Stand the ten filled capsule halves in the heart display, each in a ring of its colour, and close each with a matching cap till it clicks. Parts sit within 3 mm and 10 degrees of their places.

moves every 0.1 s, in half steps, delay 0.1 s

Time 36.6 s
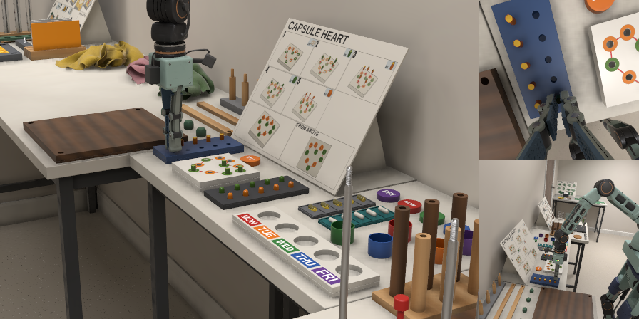C519 R465625648500600500546500411007e435485603

R500492500
R500486500
R500478500
R501474498
R510472490
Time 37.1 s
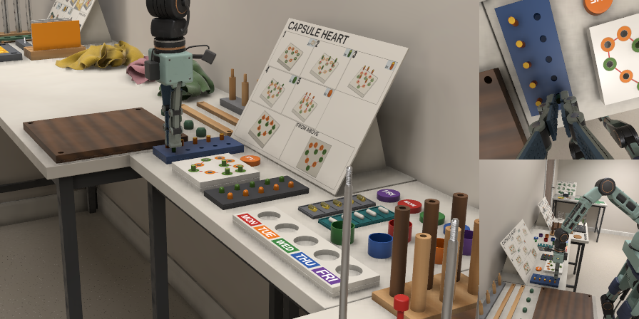C519 R465622648500600500546500411007e434483602

R522478479
R536488467
R547496456
R551500451
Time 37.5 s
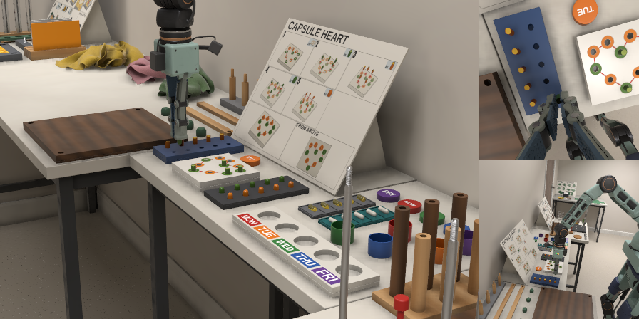C519 R468617645500600500546500411007e435480597

R550502453
R542504459
R534506470
R519504482
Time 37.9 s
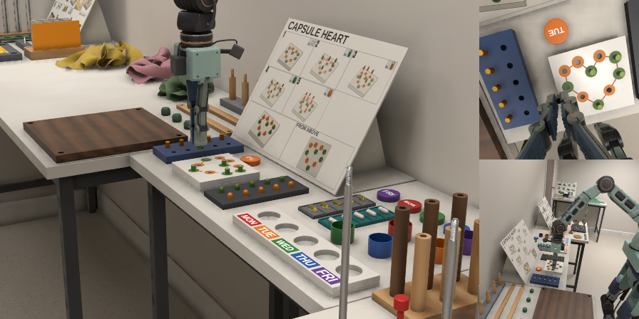C519 R479617635500600500546500411007e440482590

R509502492
hold
hold
hold
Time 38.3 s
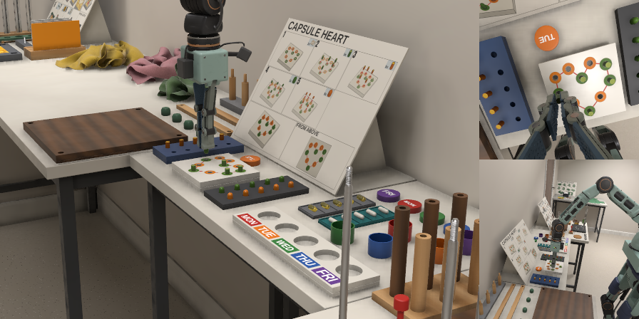C519 R483618631500600500546500411007e441483589

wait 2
R500508500
R498516499
R498520499
R500520500
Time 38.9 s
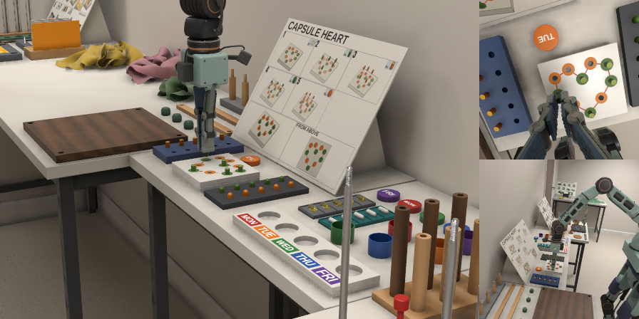C519 R482620631500600500546500411007e441484589

R502518501
R499514502
R500510500
R500506500
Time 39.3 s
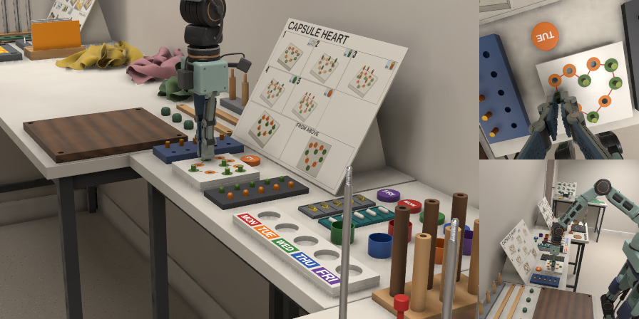C519 R482624631500600500546500411007e442486590

hold
hold
R500500500500500500510
R500500500500500500509
hold
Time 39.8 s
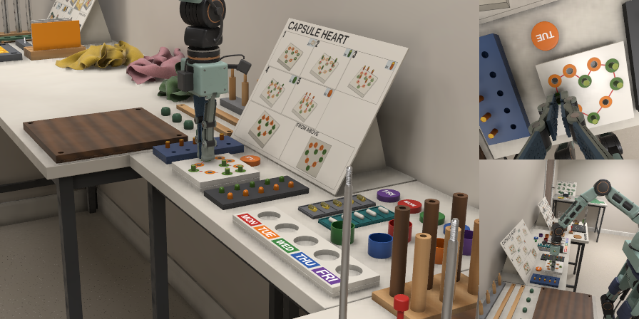C519 R482624631500600500546500411008e443487591

hold
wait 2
R500494500
R500486500
R499476502
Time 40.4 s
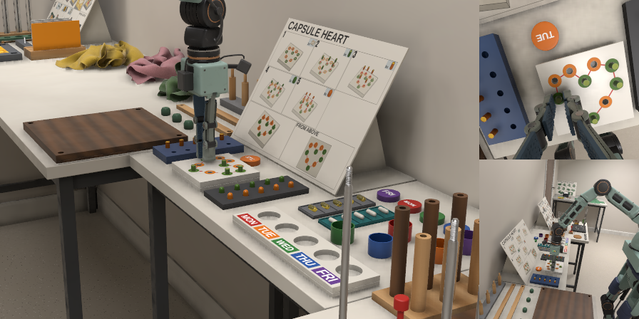C519 R482624631500600500546500411016e442487591

R499474507
R506478525
R510486546
R510494564e505526527
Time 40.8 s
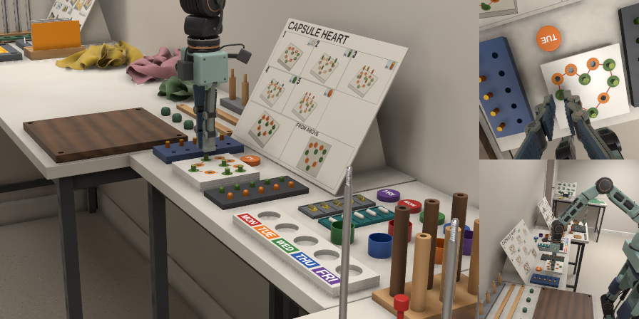C519 R483619634500600500546500411016e441484591

R513498577
R516500584
R516500586
R515502581
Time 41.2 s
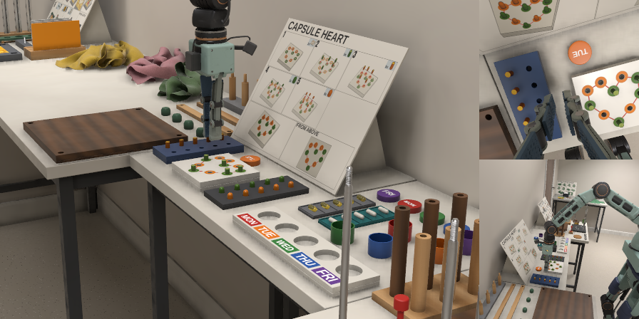C519 R485618647500600500546500411016e442492599

R515504575
R512504563
R508504547
R505504529
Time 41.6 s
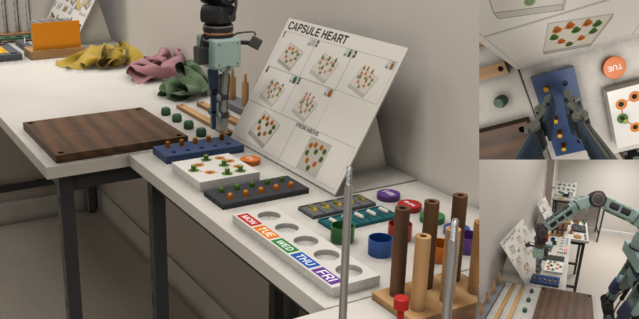C519 R489619666499600499546500411016e441502608

R503504512
R502502504
hold
hold
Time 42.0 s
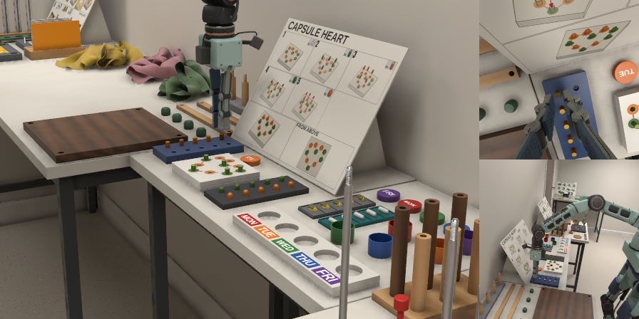C519 R489619670500600500546500411016e441506611

hold
hold
R499510502
R499518502
R499522502
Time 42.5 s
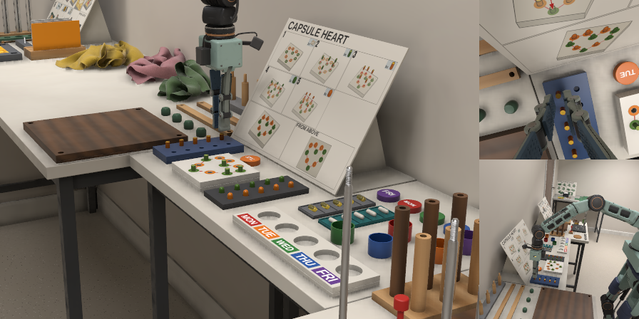C519 R489620670500600500546500411016e441506611

R502520501
R500516500
R500510500
hold
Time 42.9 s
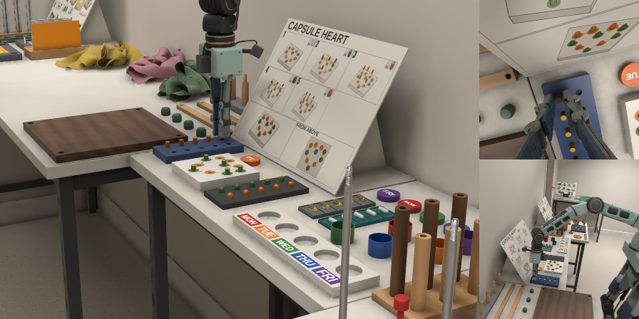C519 R489624670500600500546500411016e441509612

hold
R500500500500500500484
hold
hold
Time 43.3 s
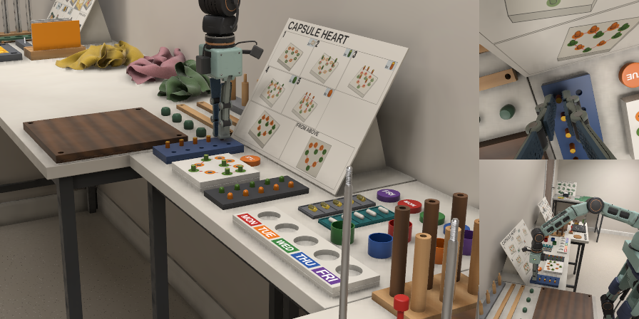C519 R489625670500600500546500411009e441509612

hold
hold
hold
R500494500
R500486500
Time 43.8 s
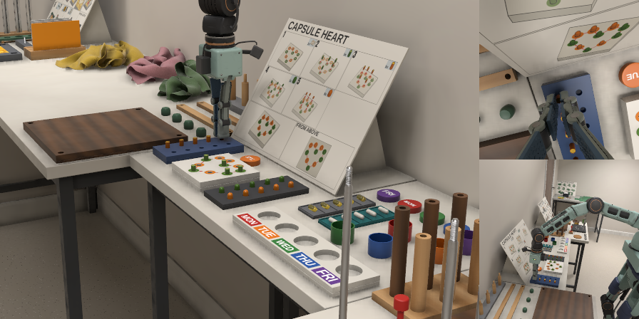C519 R489625670500600500546500411007e441509612

R500476500
R501472496
R502472481
R503478464
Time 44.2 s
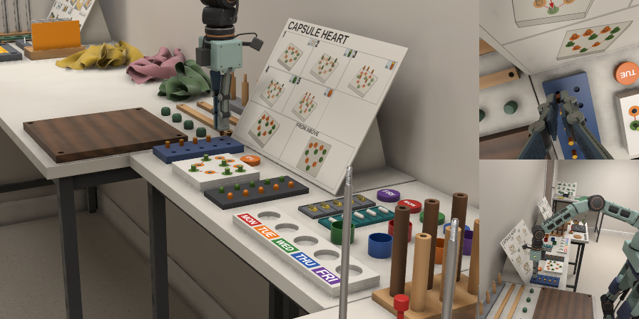C519 R489620669500600500547500411007e441506611

R507486439
R510496419
R512500407
R510500406
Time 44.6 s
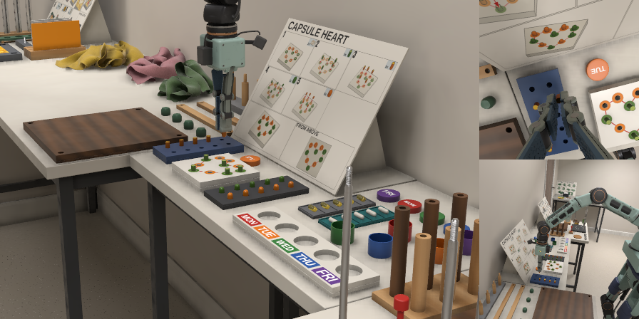C519 R491617655500600500546500411007e442497603

R510500406e511468440
R511502415e511478445
R509504431
R505506448
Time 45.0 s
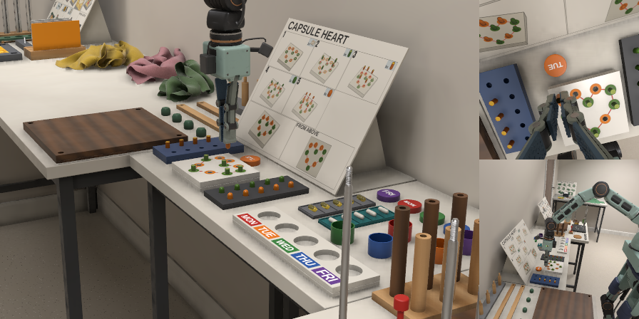C519 R493617638500600500546500411007e444490591

R504504470
R502502484
R501502496
hold
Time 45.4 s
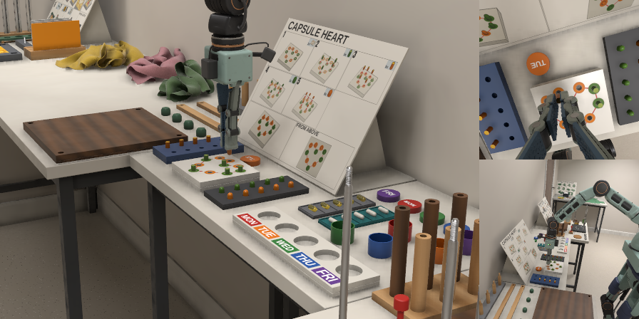C519 R494618630500600500546500411007e445489586

hold
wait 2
R500508500
R502516501
R502520501
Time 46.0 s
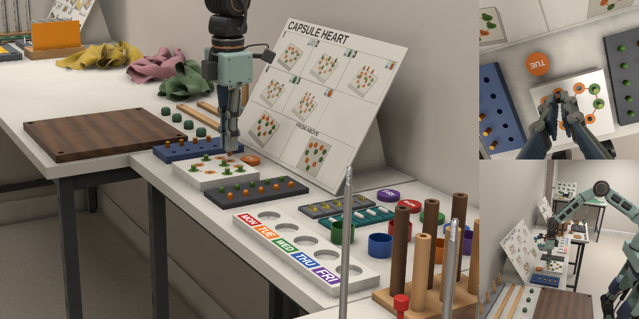C519 R494619630500600500546500411007e445489587

R500518500
R500516500
R500512500
R500510500
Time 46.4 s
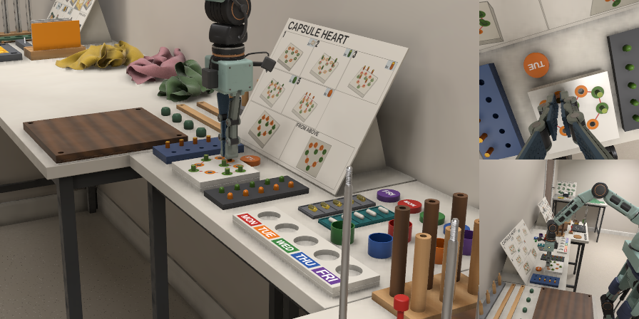C519 R494623630500600500546500411007e446492588

hold
R500502500
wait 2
R500502500500500500510
R500502500500500500509
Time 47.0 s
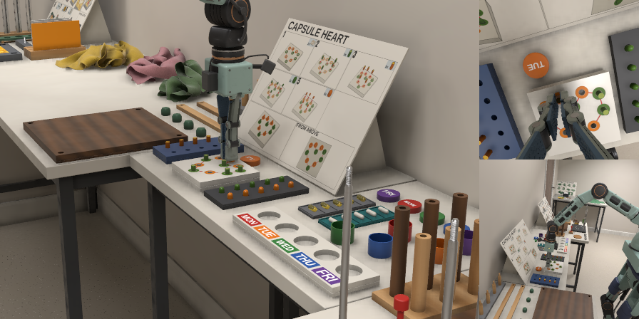C519 R494624630500600500546500411007e447493588

hold
hold
hold
hold
R500492500
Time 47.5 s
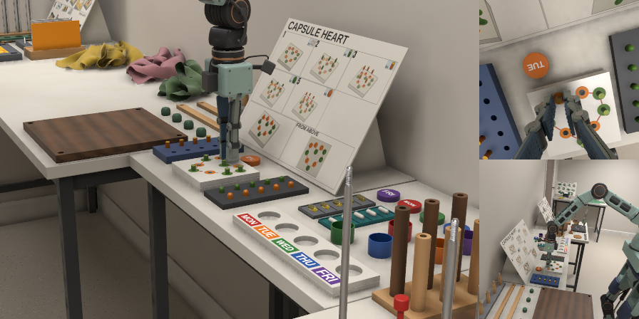C519 R494624630500600500546500411016e447493588

R500484500
R499478502
R497476510
R491480531
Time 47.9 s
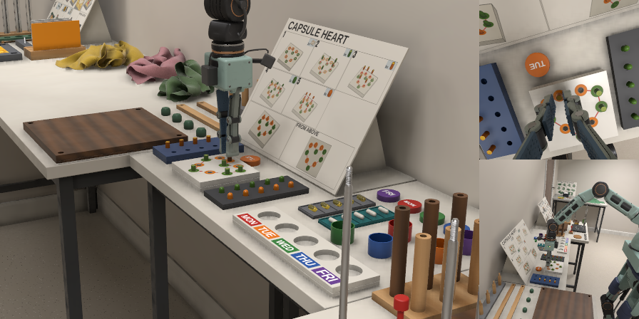C519 R494621630500600500546500411016e446491588

R482486555
R472494580
R469498598
R467502604
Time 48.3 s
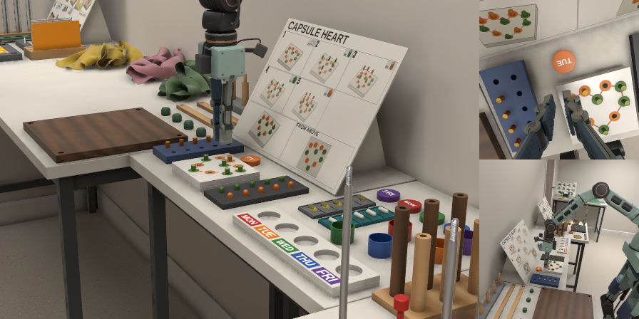C519 R491618641500600500546500411016e443491594

R469504598
R474502579
R480504558
R488504534
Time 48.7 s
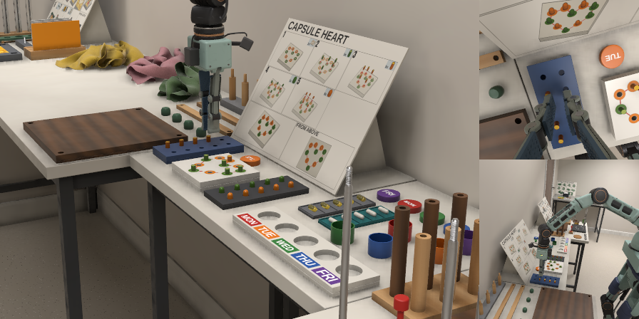C519 R483619663500600499546499411016e439496607

R495504516e502508504
hold
hold
hold
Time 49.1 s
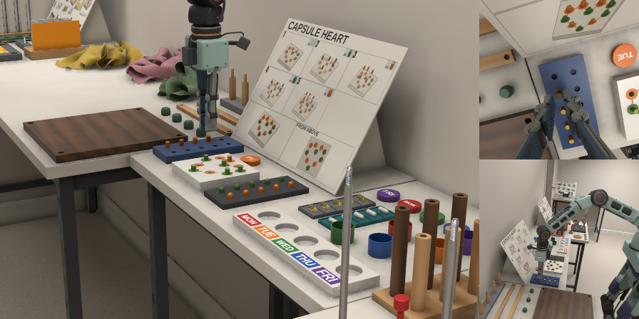C519 R482619666500600499546500411016e439499609

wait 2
R500508500
R500518500
R498524499
R500522500
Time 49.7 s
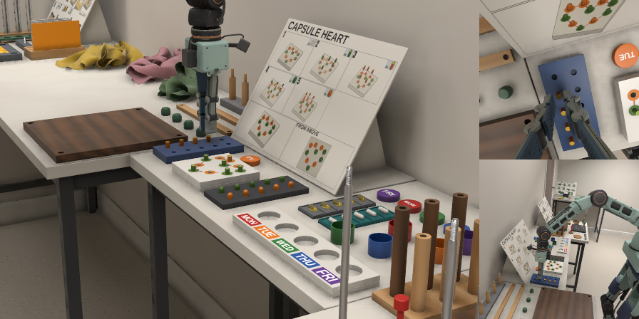C519 R482621667500600500546500411016e439500609

R500514500
R500508500
R500504500
hold
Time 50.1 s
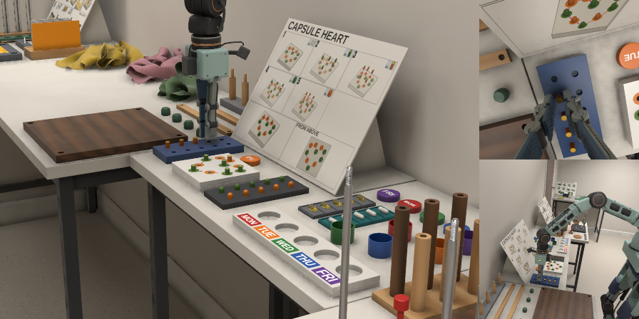C519 R482624667500600500546500411016e440502610

hold
R500500500500500500484
hold
hold
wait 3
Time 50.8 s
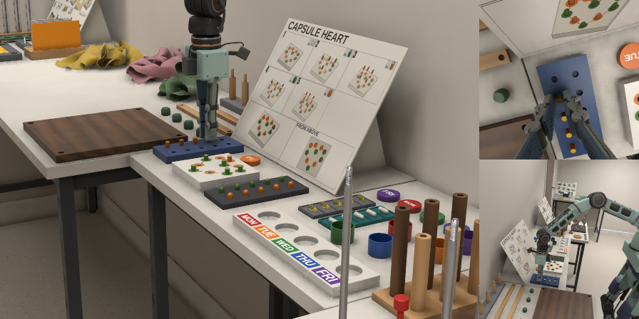C519 R482625667500600500546500411014e440502610

hold
hold
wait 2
R498494499
R498486499
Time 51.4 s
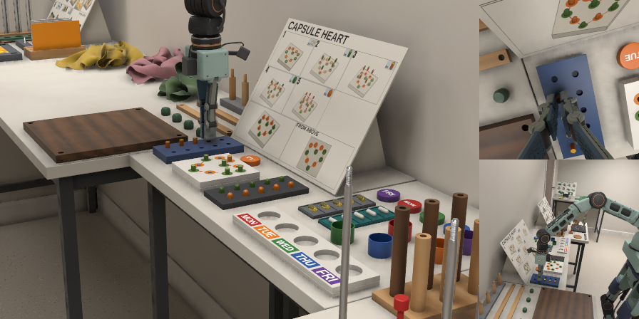C519 R482625667500600500546500411007e440502610

R500476500
R501472498500502500500
R503472490500506500500
R506478477500512500500
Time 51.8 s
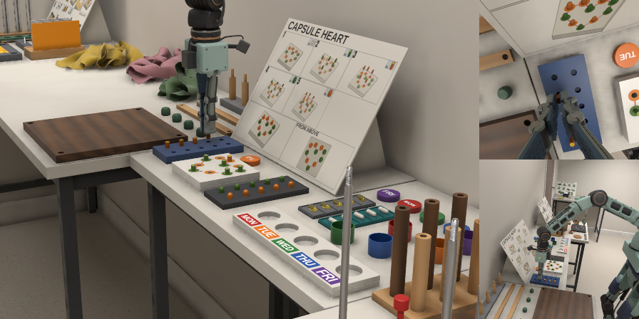C519 R482621666500600500546500411007e439499609

R508486461500522500500
R512496449500528500500
R515500443502530501500
R513500441502532501500
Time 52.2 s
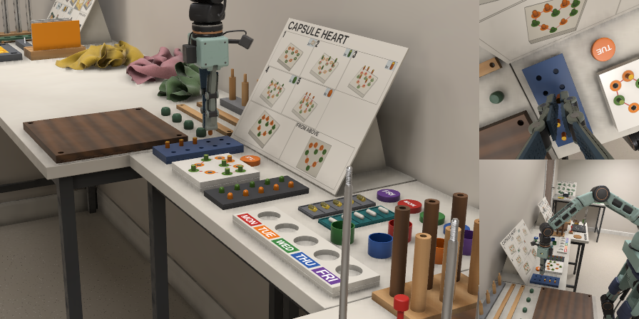C519 R484617659501600500532500405007e439493605

R513500441499532502500
R512500443499532502500
R513502441498532499500
R512502446500530500500
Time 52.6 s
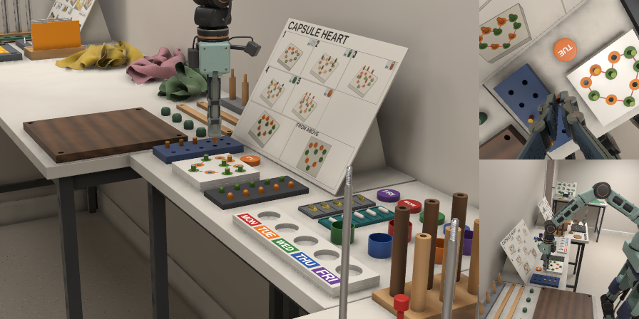C519 R487617646500600500508500400007e440489599

R509502456500524500500
R508504468500518500500
R503506480497510500500
R502504491498506499500
